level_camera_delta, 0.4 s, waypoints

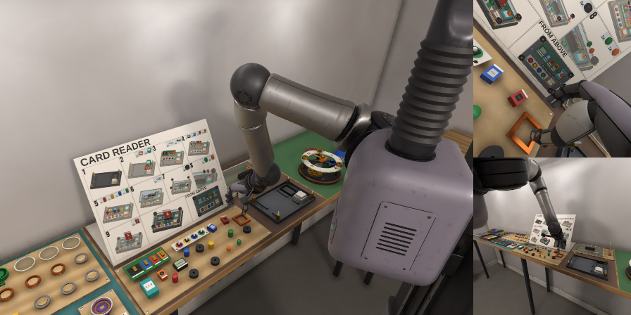R 44 682 813, 0 100 0, -66 0 75, 47, tips 12 10 104, 20 69 106, 5 69 105, -9 34 56. Base. Camera 724, 3 52 85, 100 -6 0

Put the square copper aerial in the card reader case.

R516500486501502500501t500500500i500500500m500500500r500500499 B500500500
